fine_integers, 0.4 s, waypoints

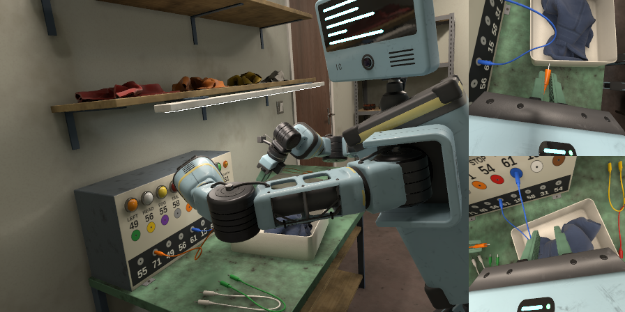R 559 -48 212, 58 1 -82, -1 -100 -1, 30. L 574 156 168, -4 -56 -83, -100 5 1, 11. Base. Camera -35 953 560, 56 -80 -20, -83 -55 -10
55929,-4778,21184,-29859,180,-9463,2958,57433,15554,16779,18301,-19124,5514,1059,0,0,0

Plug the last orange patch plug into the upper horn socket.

55928,-4797,21176,-29860,180,-9464,2958,61181,13524,21165,24349,-12983,7474,0,3,3,0
